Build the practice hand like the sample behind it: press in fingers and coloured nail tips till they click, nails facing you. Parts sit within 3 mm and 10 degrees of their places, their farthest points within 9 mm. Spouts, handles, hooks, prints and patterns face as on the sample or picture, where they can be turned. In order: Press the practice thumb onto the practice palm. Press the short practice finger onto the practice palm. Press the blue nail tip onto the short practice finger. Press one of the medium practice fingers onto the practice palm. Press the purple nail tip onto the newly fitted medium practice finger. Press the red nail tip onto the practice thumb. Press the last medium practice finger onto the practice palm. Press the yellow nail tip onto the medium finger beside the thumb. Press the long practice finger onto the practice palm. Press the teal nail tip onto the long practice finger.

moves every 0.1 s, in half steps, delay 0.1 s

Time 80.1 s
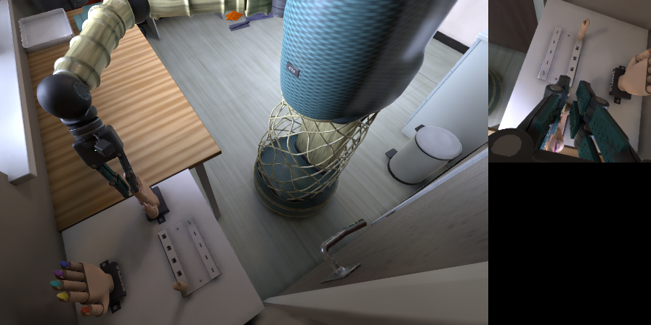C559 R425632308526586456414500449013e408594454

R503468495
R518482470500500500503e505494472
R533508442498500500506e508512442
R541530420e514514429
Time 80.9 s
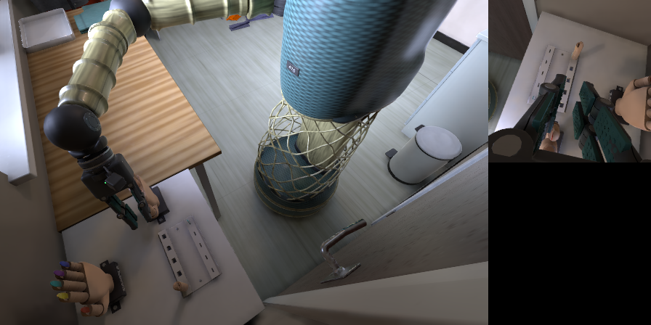C559 R436635288527585455414501449022e412595433

R545542410496500499503
R547542411e538520417
R547542411e543524420
R546542417498500501503e542526422
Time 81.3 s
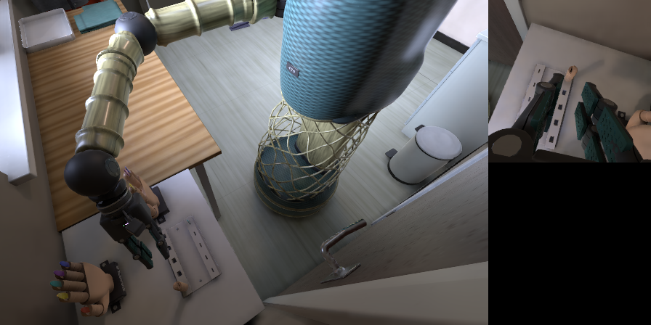C559 R446645268528584454414501448028e420600414

R540540425e542524432
R525540451498502500500
R510528476
R503520495
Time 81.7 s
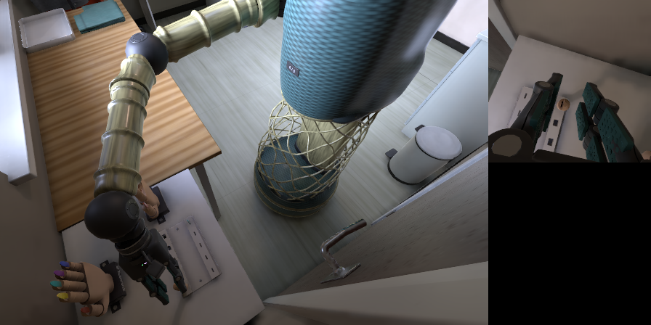C559 R454654253528584454414501448031e429605399

R500506500498500501500
hold
hold
hold
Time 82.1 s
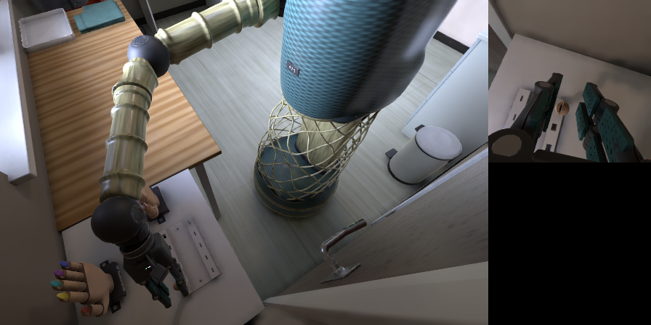C559 R455656252528584453414500449031e429606399

hold
R502510500
R502520500
R502526500
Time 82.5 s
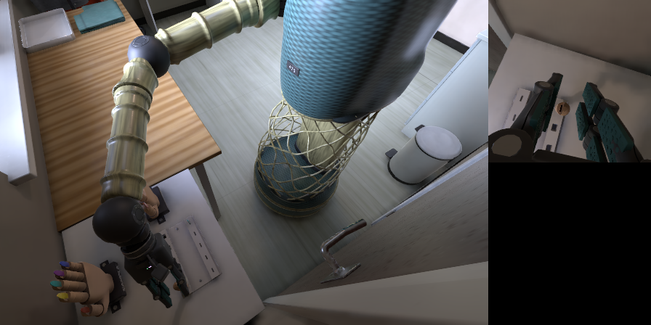C559 R455658252528584453414500449031e429606399

R502526500e501520502
R502524500
R500520500
R498512500
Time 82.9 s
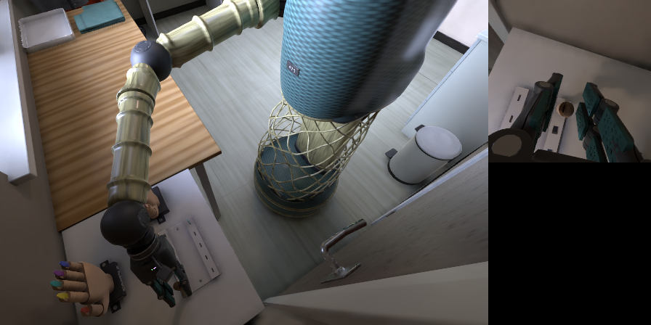C559 R455663252528584453414500449031e430610399

hold
hold
R500500500500500500469
hold
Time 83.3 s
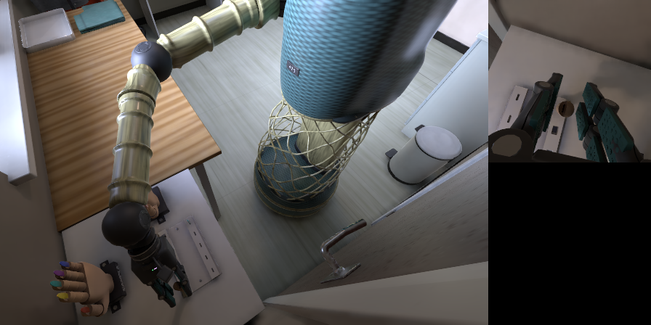C559 R455665252528584453414500449031e430611399

hold
hold
hold
hold
R502482500
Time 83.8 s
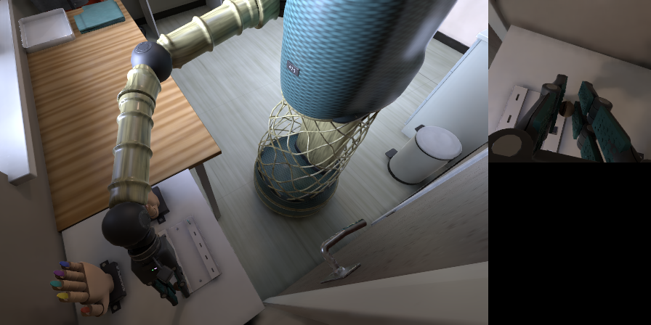C559 R455665252528584453414500449019e430611399

R499462504
R488444522e482472520
R479436542e471472540
R469430558e464472559
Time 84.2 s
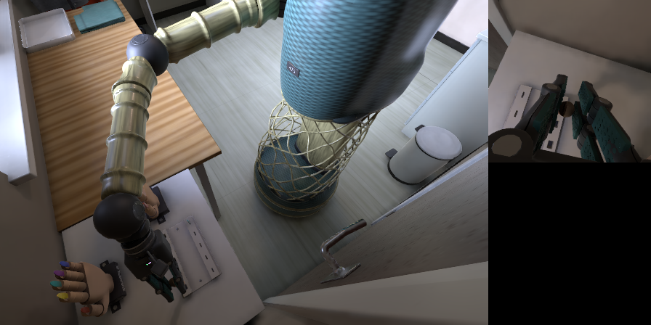C559 R454656255527584453414499449019e428607401

R464428567e462468567
R463430571e462466567
R461432571e465466563
R459430570e471468565
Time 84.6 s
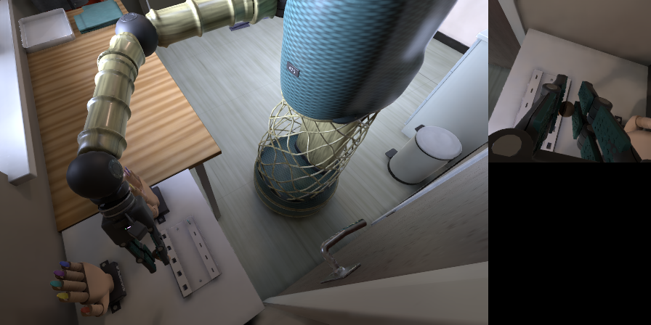C559 R446641270527584452414499449019e420599415

R461426571
R463430571500498500500e477468566
R461430571e479474565
R462430569e483472560
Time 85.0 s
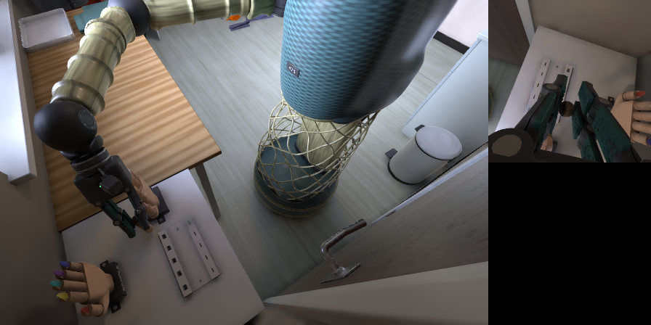C559 R437625285527583452414498448019e413592430

R462426569502498499500e486466563
R463432571e488472563
R459434570500498500500e489476561
R459456574e489484567
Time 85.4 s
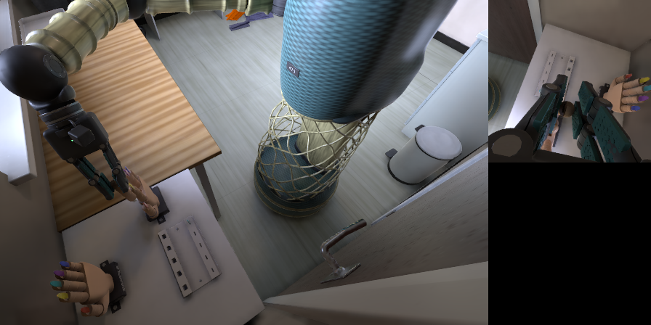C559 R428609301528584453415499448019e410585444

R463488571e490502565
R474536547e492524549
R486578521e494542525
R497596505e496548516
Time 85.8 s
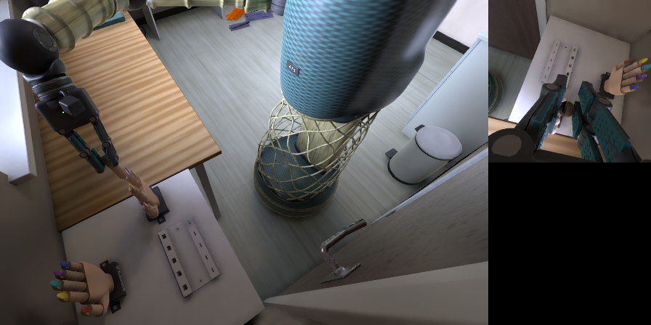C559 R421611313528584453415499447019e408586458

R500590502e496544507
R502566500e499532506
R502542500e499520504
R502524499
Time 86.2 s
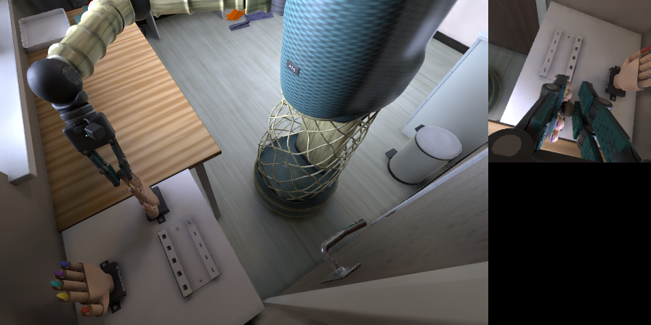C559 R421629314528584453415499447019e407595460

hold
hold
hold
hold
hold
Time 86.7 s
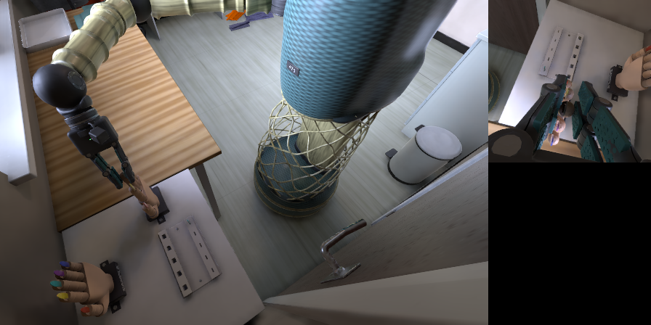C559 R421630314528584453415499447019e407597460

R500506500502496500500
R500514500
R500520500500498500500
R500522500
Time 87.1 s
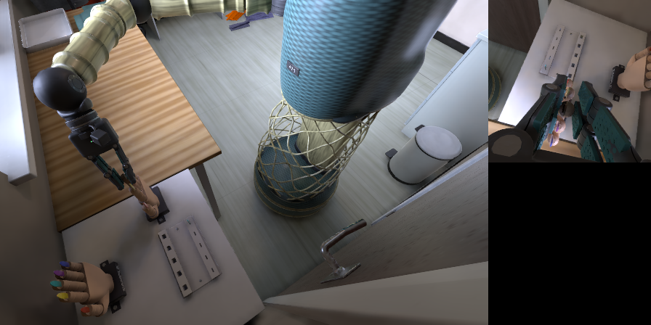C559 R421632314529584454416499446019e407597459

R502520500
R502520500
R500518500e500512500
R500524498e500516498
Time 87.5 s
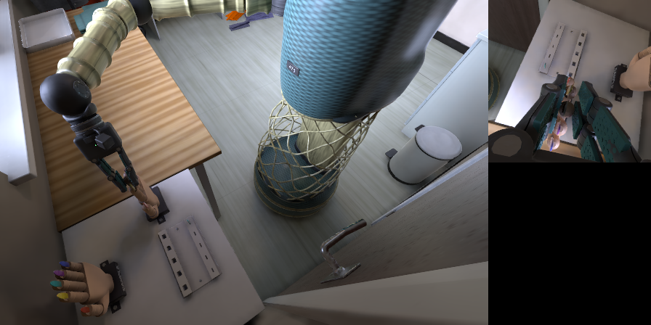C559 R421635314529584454416499445019e407598460

R500530498e500516498
R501536496e500514498
R501538496e501520496
R501538496e501520496
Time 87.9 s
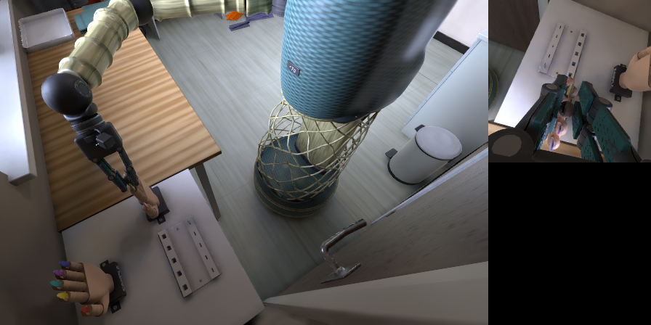C559 R421636314528584453416498446019e407599460

Re500514498
hold
hold
R500520498
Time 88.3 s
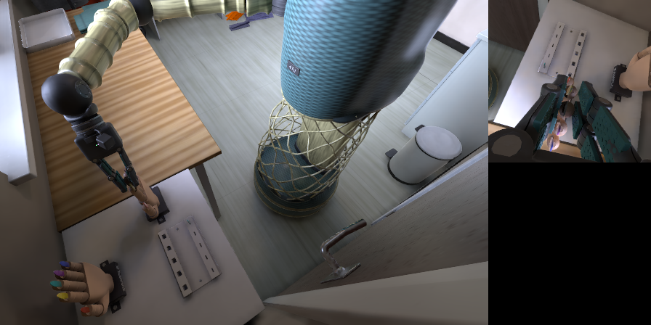C559 R421636314528584453416498446019e407600460

R500506500
R500500500
R500496500
hold
hold
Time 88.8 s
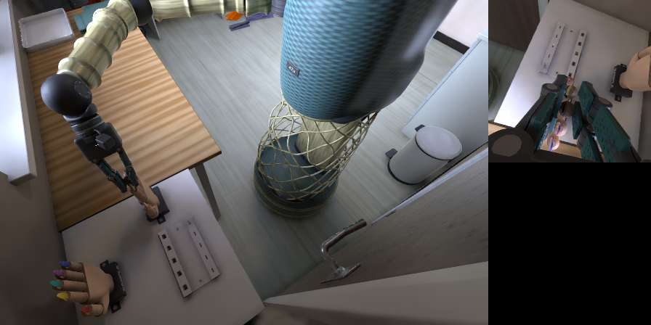C559 R421636314529584453416498445019e407599460

R500494500502500500510
hold
hold
hold
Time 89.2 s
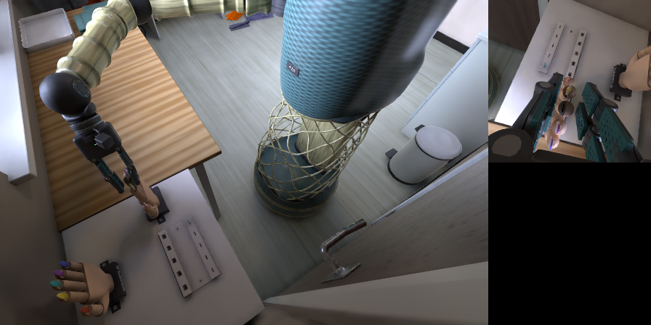C559 R421635314528584454416498446029e407598460

hold
hold
hold
R502484500e500498500
R504466499500500500497e501492496
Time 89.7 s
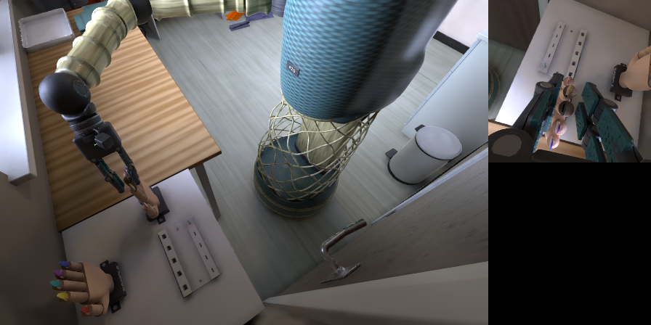C559 R421635314528584454416499445029e407598460

R518448492
R538442481502500500496
R564462467505500503500e506464458
R583492459507500504496e509476440
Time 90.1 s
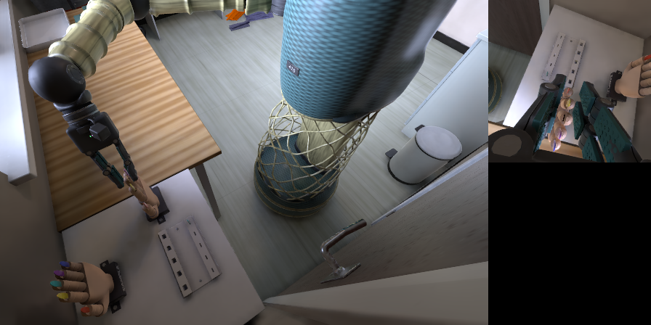C559 R427624311528585455416499446022e407593457

R585524458507500504500e509494438
R578546460507500504497e510502445
R568572468506500501500e509516455
R552582474504500501500e508530461
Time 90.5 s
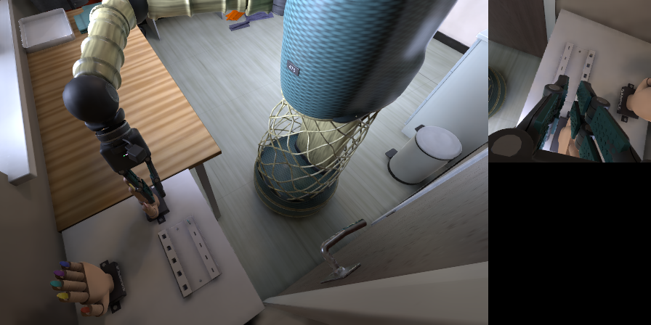C559 R445631302525588460416499445015e409590445

R537588483e505540472
R528592488502500500500
R516598494e503548488
R505596497e503552497
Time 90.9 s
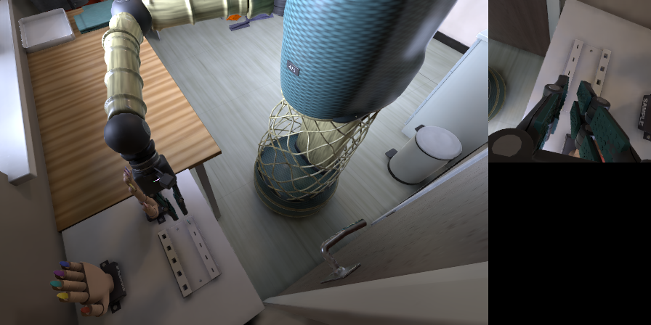C559 R453651299525589462416500445015e411597438

R502594500e503550497
R502582500e504544501
R504570501e503542503
R498542500
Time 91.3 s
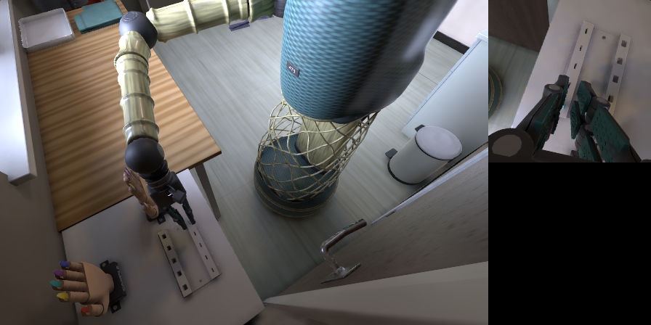C559 R453670298525589462416500445015e412609437

R500522500
hold
hold
hold
R500510500500502502500
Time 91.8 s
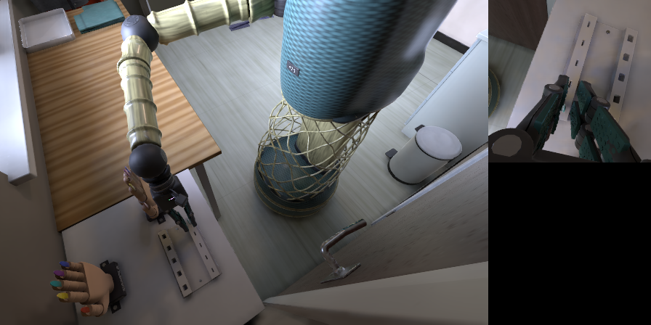C559 R453674298525589462416500445015e412611437

R500518500500504502500
R500522500
R500518500
R500512500
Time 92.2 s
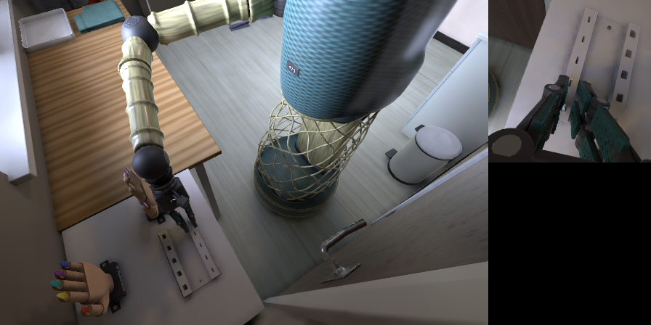C559 R453678298524589461415499447015e412612437

hold
hold
R500500500500500500485
hold
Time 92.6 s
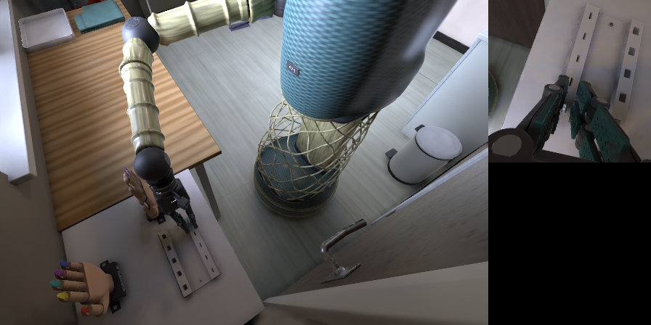C559 R453679298524589461415499447015e412613437

hold
hold
hold
hold
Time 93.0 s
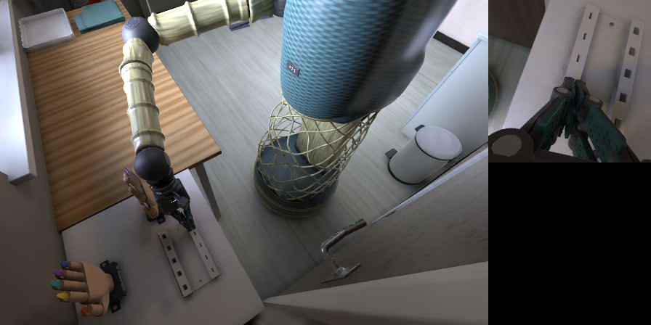C559 R453679298524589461415499447001e412613437

R500482500e499500504
R500460500
R500436500
R500418500500500500500e495458505
